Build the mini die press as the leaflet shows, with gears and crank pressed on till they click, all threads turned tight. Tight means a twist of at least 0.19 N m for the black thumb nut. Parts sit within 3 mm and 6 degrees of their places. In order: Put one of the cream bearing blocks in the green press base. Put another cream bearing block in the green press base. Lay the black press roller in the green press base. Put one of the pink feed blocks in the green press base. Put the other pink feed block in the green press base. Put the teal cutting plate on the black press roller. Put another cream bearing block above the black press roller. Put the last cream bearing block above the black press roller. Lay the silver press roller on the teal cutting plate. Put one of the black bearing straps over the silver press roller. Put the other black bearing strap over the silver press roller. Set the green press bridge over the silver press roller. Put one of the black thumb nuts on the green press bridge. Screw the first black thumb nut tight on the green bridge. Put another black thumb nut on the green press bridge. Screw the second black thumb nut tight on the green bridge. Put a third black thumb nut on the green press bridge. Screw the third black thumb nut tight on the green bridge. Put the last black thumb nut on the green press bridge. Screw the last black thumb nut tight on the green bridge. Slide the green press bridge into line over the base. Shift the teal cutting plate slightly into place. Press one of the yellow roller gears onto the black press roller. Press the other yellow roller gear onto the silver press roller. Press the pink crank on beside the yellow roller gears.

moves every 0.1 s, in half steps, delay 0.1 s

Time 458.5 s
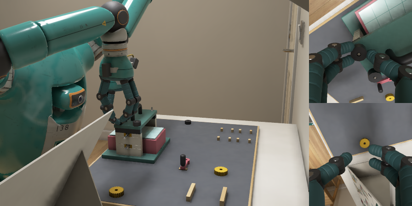C515 R474565474500600500586500448024t500479646i512520646m488520647e419521426 L470582520500600501578499563016t500517645i512483646m488484646e493483578

L502500499502588499500
L501500497502608499500e528530504
L499500498503614501500i500512496
L500500500503614501500
L500500500500612500500
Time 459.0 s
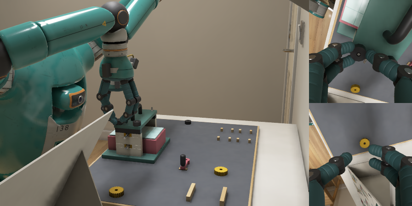C515 R474565474500600500586500448024t500479646i512520646m488520647e419521426 L470582520500600501600500493014t500516645i512484646m488485646e499490579

L500500500500612500500e521528503
L500500500502614499500
L500502500502614499500
L501502502501612502500e519530502
L501500502501612502500
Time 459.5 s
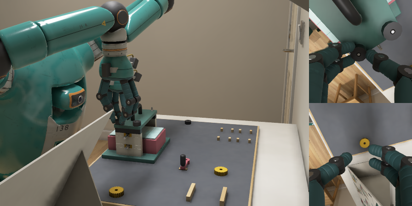C515 R474565474500600500586500448024t500479646i512520646m488520647e419521426 L469582519500600501544501410014t500516645i512484646m488485646e505499580

L501500502502612499500
L501502502502614499500e513524499
L501502502500614500500
L501500502500614500500
L501500502500612500500
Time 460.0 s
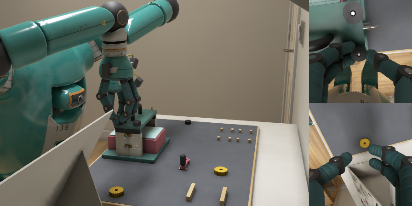C515 R474565474500600500586500448024t500479646i512520646m488520647e419521426 L469582520500600501436501423014t500516645i512484646m488485646e510507580

L501502502502612499500e508520498
L501502502502612499500
L501500502500614500500
L503500501501614502500
L503500501503614501500e509522500
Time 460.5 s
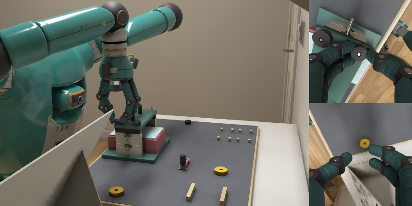C515 R474565474500600500586500448024t500479646i512520646m488520647e419521426 L469582520500600500401500516014t500516645i512484646m488485646e513514580

L503500501502614499500
L503502501500614500500e504516500
L503500501501612502500
L503500501501612502500
L503502501500612500500
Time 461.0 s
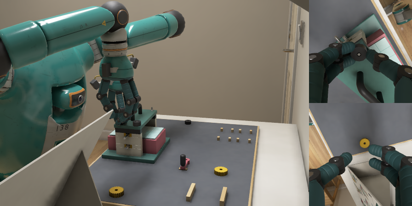C515 R474565474500600500586500448024t500479646i512520646m488520647e419521426 L469582520500600501464499593014t500516645i512484646m488485646e514520580

L502502499500614500500e504516498
L500500500502606499500
L500500500502566499500
L500502500501526502500
hold
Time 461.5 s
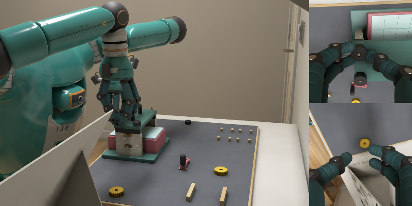C515 R474565474500600500586500448024t500479646i512520646m488520647e419521426 L470582520501600501543499590014t500516645i512484646m488485646e515523579

L498500501500500500500
hold
Lt500492497i500506498m500506498
Lt500499500i500501500m500501500
Lt500501500i500499500m500499500
Lt500502500i500497500m500498500
Lt500503500i500497500m500497500
hold
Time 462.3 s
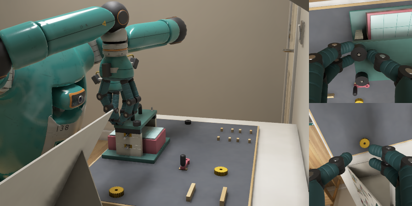C515 R474565474500600500586500448024t500479646i512520646m488520647e419521426 L470582520500600501544499590019t500518645i512482647m488483647e515523579

hold
hold
L502496499
L502488499
L500486500500480500500
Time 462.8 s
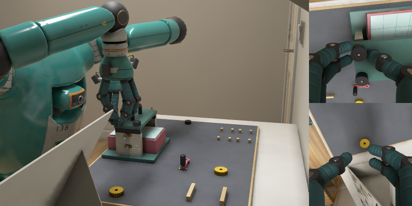C515 R474565474500600500586500448024t500479646i512520646m488520647e419521426 L470581520500600501544499590022t500520645i512480647m488481647e515523579

L498492501500438500500m500499500
L498498501500406500500t500501500e495476503
L500500500499394498500i500499500
L500500500499394498500t500501500
L497500499500394500500
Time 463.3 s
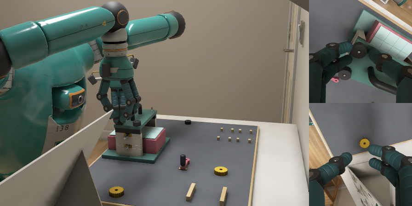C515 R474565474500600500586500448024t500479646i512520646m488520647e419521426 L469580520500600501467499594024t500521645i512480647m488480647e514518580

L499500498500394500500e496478502
L499500498497392499500
L499500498497392499500e494476505
L499500498500394500500
L500498500500394500500e490472502
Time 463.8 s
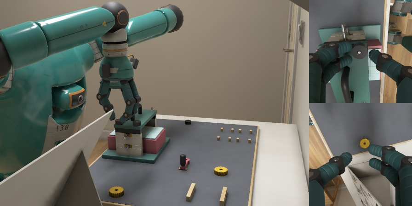C515 R474565474499600500586500448024t500479646i512520646m488520647e419521426 L469580520500600501403500525024t500521645i512479647m488480647e512512580

L499498498499392498500
L499500498499392498500
L501502497500394500500
L503500497498394501500e489472505
L502500499497392499500
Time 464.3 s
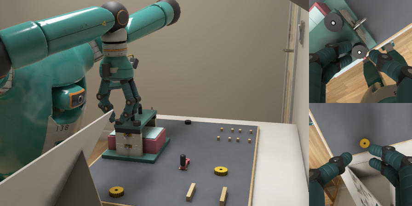C515 R474565474500600500586500448024t500479646i512520646m488520647e419521426 L469580520500600501426501433024t500521645i512479647m488480647e509505580

L502498499499392498500
L502500499500394500500
L502500499500394500500e485472500
L502500499497394499500
L501498502497392499500
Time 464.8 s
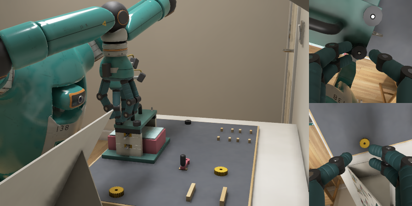C515 R474565474500600500586500448024t500479646i512520646m488520647e419521426 L470580519500600501516501401024t500521645i512479647m488480647e505498580

L501500502500392500500e480470500
L503500501500394500500
R500500500 L502500499500394500500
L501498502498394501500e475468498
L501500502497392499500
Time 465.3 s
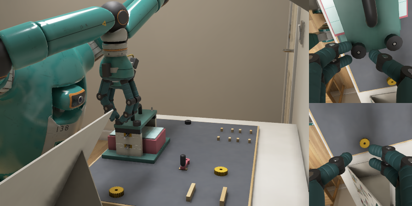C515 R474565474500600500586500448024t500479646i512520646m488520647e419521426 L470580520500600501591500459024t500521645i512479647m488480647e500490580

L501500502499392498500
L501500502500392500500e488488499
L500498500498394501500
L499500503498394501500
L498502501500414500500t500498499i500502499m500502499
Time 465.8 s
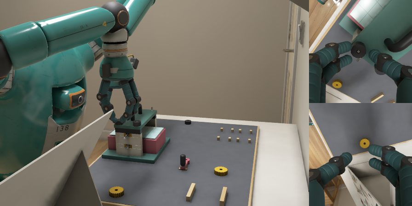C515 R474565474500600500586500448024t500479646i512520646m488520647e419521426 L470580520500600501584499554024t500521645i512479647m488480647e494484580

L498512501500454500500t500494498i500505498m500506498
L500516500t500498499i500502499m500502499
Lt500493498i500505499m500506499
Lt500503501i500499501m500498501
Li500498501
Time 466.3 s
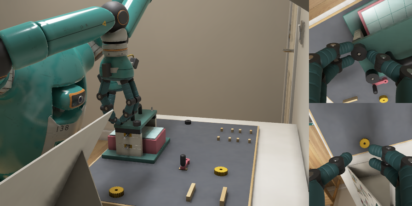C515 R474565474500600500586500448024t500479646i512520646m488520647e419521426 L470582520500600501572499570019t500518644i512481646m488483646e492483578

Lt500489496i500509497m500508497
Lt500472486i500522491m500522491
Lt500463476i500531484m500531484
L500500500500504500500m500529485
L500500500500538500500t500465477i500530485m500529485
L501498497500578500500
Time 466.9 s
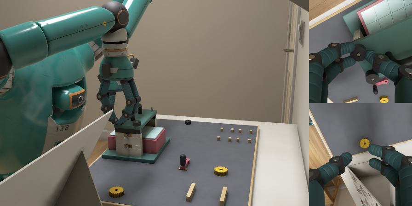C515 R474565474500600500586500448024t500479646i512520646m488520647e419521426 L470583520500600501573499569012t500514643i512484645m488486645e492483578

L501498497502598499500t500466478
L499500498502604499500
L499500498502604499500
L500500500502604499500e521524503
L500500500500604500500
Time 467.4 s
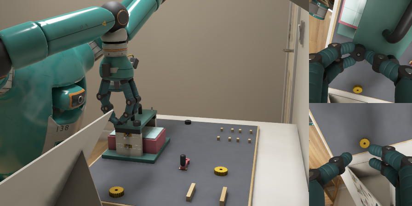C515 R474565474500600500586500448024t500479646i512520646m488520647e419521426 L470583520500600501598500481012t500514643i512484645m488486645e501492580

L500500500502604499500
L500500500502604499500
L500500500502604499500
L501500502500604500500e514524502
L501500502500604500500
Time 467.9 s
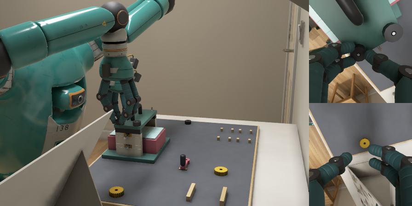C515 R474565474500600500586500448024t500479646i512520646m488520647e419521426 L469583519500600501541501409012t500514643i512484645m488486645e506500580

L501500502502606499500
L501500502502606499500
L501500502500604500500e510518502
L502500504500604500500
L502500504500604500500
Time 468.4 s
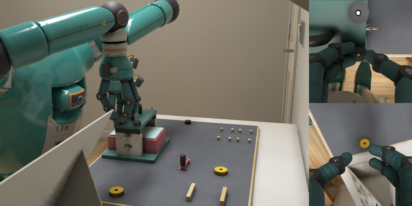C515 R474565474500600500586500448024t500479646i512520646m488520647e419521426 L469582519500600501448501415012t500514643i512485645m488486645e509507580

L502500504502604499500
L503500503502604499500
L503500501501604502500e507518501
L503500501501604502500
L503500501500600500500
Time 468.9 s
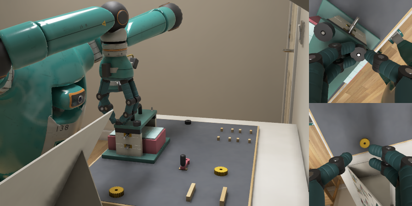C515 R474565474500600500586500448024t500479646i512520646m488520647e419521426 L469582520500600501400500494012t500514643i512485645m488486645e512513579

L503500501500566500500
L502500499500526500500
L502500499500506500500
hold
L502500499500504500500
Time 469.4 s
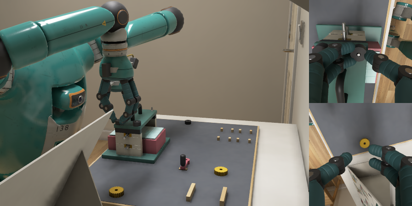C515 R474565474500600500586500448024t500479646i512520646m488520647e419521426 L469582520501600501406500533012t500514643i512485645m488487645e513515579

L502500499501528502500
L502500499501552502500
L502500499500544500500
L502500499500520500500
hold
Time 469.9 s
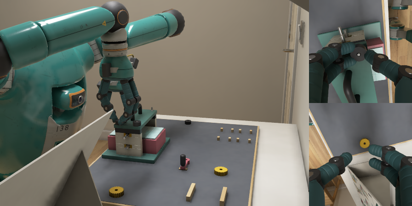C515 R474565474500600500586500448024t500479646i512520646m488520647e419521426 L469582520501600501418500557011t500514643i512484645m488487645e513517579

hold
L502500499500532500500e501500502
L502500499500558500500
L502500499501544502500
hold
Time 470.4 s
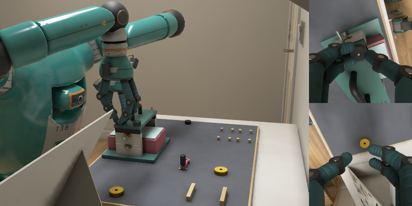C515 R474565474500600500586500448024t500479646i512520646m488520647e419521426 L469582521501600501435500576011t500514643i512484645m488487645e514518580

hold
L499500498500502500500
Lt500473485i500523489m500521490
Lt500490496i500508497m500508497
Lt500501500i500499500m500499500
Lt500502500i500498500m500498500
L499500498i500499500
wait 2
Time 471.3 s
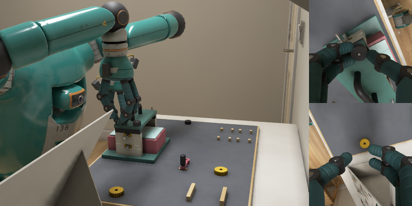C515 R474565474500600500586500448024t500479646i512520646m488520647e419521426 L469582520500600501438499578017t500518644i512482646m488485645e514518580

hold
L500474500
L500444500
L498416501m500498500e486454509
L499402503500498500500t500502501i500499501m500496501e482442513
L503400505500494500500t500503502m500496501
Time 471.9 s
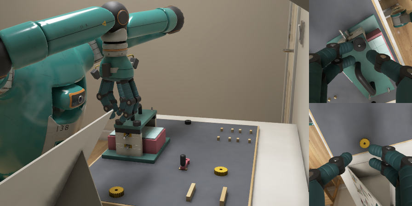C515 R474565474500600500586500448024t500479646i512520646m488520647e419521426 L469569521500600501438500578017t500517643i512482646m488484645e511509582

L510410511500488500500t500503502i500499501m500497501
L520444524500478500500t500503501i500499500m500498501
L527480534500468500500t500505500i500496500m500495500
L531506539500462500500t500507500i500494500m500493500
L532518540500462500500
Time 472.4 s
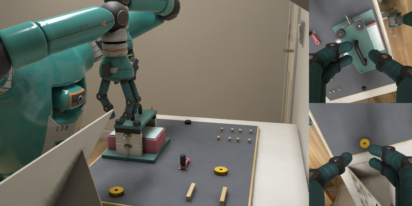C515 R474565474500600500586500448024t500479646i512520646m488520647e419521426 L474554526501600501424500564027t500523645i512478647m488479646e511503592

L531524539500462500500e508504551
L529524539500462500500e506504550
L529524539500462500500e503504549
L531524539500462500500
L531522539500462500500
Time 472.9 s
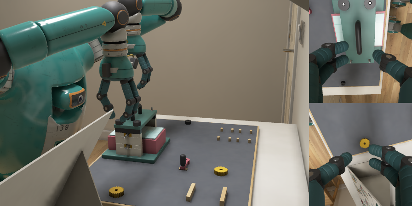C515 R474565474500600500586500448024t500479646i512520646m488520647e419521426 L482560537500600501406500533036t500527645i512474647m488474646e513505606

L531524539500462500500
L529524539500462500500
L531524539500462500500
L531524539500462500500
L531522539502464499500
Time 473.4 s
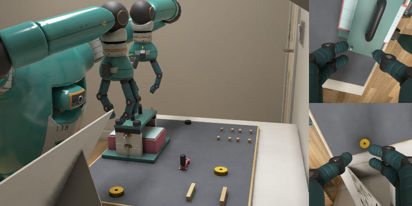C515 R474565474500600500586500448024t500479646i512520646m488520647e419521426 L490566547500600500400500498036t500527645i512474647m488474646e513509620

L529522539502464499500
L529524539500462500500e488506545
L529524539500462500500
L531522539499462498500
L532524540499462498500
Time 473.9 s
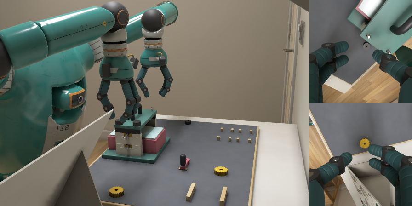C515 R474565474500600500586500448024t500479646i512520646m488520647e419521426 L498573558500600501407500464036t500527645i512474647m488474646e510512632

L532524540500462500500
L531524539500462500500
L529524539500462500500
L529522539502462499500
L529522539502462499500
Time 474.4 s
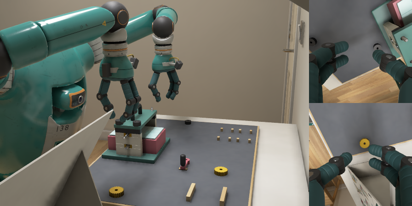C515 R474565474500600500586500448024t500479646i512520646m488520647e419521426 L506579568500600501425500433036t500527645i512474647m488474646e506516643

L531524539500462500500
L532524540499464498500
L532524540499464498500
L529522539500462500500
L529524539500462500500
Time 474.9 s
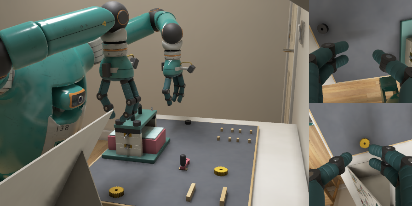C515 R474565474500600500586500448024t500479646i512520646m488520647e419521426 L515585579500600500453500412036t500527645i512474647m488474646e501518652

L529524539502462499500
L529524539502462499500
L531522539499462498500
L531524539499462498500
L529522539500464500500
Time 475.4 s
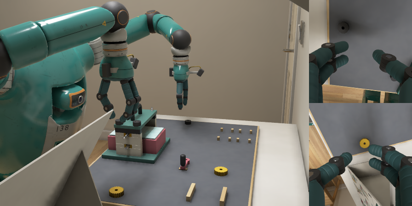C515 R474565474500600500586500448024t500479646i512520646m488520647e419521426 L523592589500600501487501401036t500527645i512474647m488474646e497520658

L525520535500468500500
L521516526499474498500
L510508513
L503502505500496500500
hold
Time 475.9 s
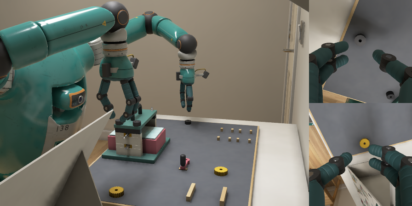C515 R474565474500600500586500448024t500479646i512520646m488520647e419521426 L528596596500600500509500400036t500527645i512474647m488474646e494521660

hold
L501522497e507500492
L502544495502502499500e514502487
L502550495
L501546497
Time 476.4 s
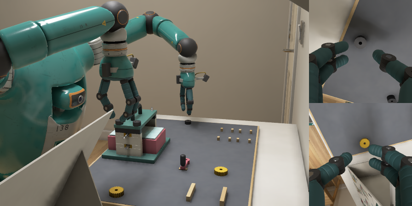C515 R474565474500600500586500448024t500479646i512520646m488520647e419521426 L528602595500600501509501400036t500527645i512474647m488474646e497522658

L500540500
L498534501
L501520502
L500506500
hold
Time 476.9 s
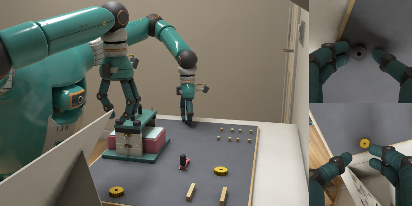C515 R474565474500600500586500448024t500479646i512520646m488520647e419521426 L528610595500600501509501400036t500527645i512474647m488474646e498524657

Lt500496500i500504500m500504500
Li500505500m500505500
Lt500495500i500505500
Lt500495500i500505500m500505500
Lt500495500i500505500m500505500
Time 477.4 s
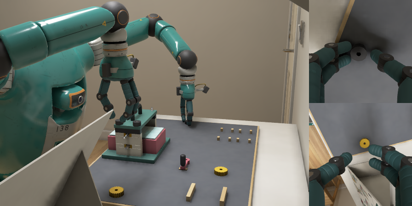C515 R474565474500600500586500448024t500479646i512520646m488520647e419521426 L528610595501600501509501400027t500523645i512479647m488478646e498524657

Lt500495500i500505500m500505500
Lt500495500i500505500m500505500
Lt500495500i500505500m500505500
Lt500499500i500501500m500505500
L501502502m500502500
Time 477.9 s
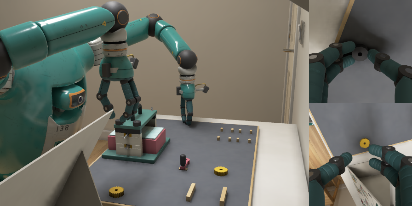C515 R474565474500600500586500448024t500479646i512520646m488520647e419521426 L528610595501600501509501400017t500519646i512484647m488485647e498524657

Lt500492497i500507498m500505498
Lt500484494i500512496m500509496
Lt500481492i500514494m500511495
Li500513495
Li500514495m500512496
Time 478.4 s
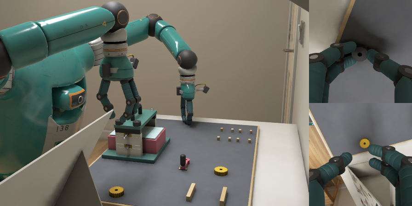C515 R474565474500600500586500448024t500479646i512520646m488520647e419521426 L528610595501600501509501400013t500517645i512486647m488487646e498524657

hold
Lt500482492i500514494m500512495
L500498500m500513495
L500480500i500515494
L499458498500498500500t500481492
L490442489500492500500m500513494
